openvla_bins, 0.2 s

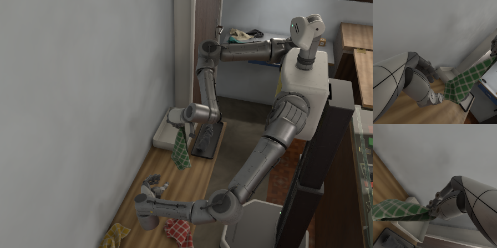R -34 3 1543, 15 25 96, -96 -20 20, 0, tips 17 45 135, 28 52 135, 7 51 136, -12 51 131. L -110 257 1503, 59 -25 77, 78 42 -46, 36, tips 14 -25 134, 25 -77 135, 7 -77 135, -12 -77 131. Base. Camera 1371, 1 -75 -66

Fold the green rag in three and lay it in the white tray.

128 128 128 128 128 128 0 128 128 128 128 128 128 128 128 128 128 128 128 128 128 128 128 128 128 88 128 128 128 128 128 128 128 128 128 128 128 128 128 128 128
